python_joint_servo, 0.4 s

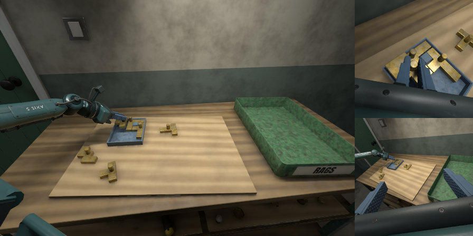R joints 80 80 -44 96 -39 70 -38, 448 -310 411, 43 85 -30, 89 -46 -4, 110. L joints 90 83 -107 83 -49 29 -51, 544 492 73, 72 -31 -62, -39 -92 0, 14. Torso joints 360. Base. Head 23 35. Camera 111 35 466, 76 33 -57, 39 -92 0
right.servo_j([1.392, 1.402, -0.776, 1.667, -0.676, 1.218, -0.658])
right.gripper.move(0.110)
left.servo_j([1.573, 1.451, -1.872, 1.451, -0.848, 0.515, -0.884])
left.gripper.move(0.014)
torso.move(0.360)
base.move(0.000, 0.000, 0.000)
head.move(0.406, 0.602)

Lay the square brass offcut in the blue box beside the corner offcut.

right.servo_j([1.391, 1.403, -0.776, 1.667, -0.675, 1.218, -0.660])
left.servo_j([1.527, 1.440, -1.868, 1.437, -0.784, 0.484, -0.957])
left.gripper.move(0.000)
head.move(0.404, 0.602)
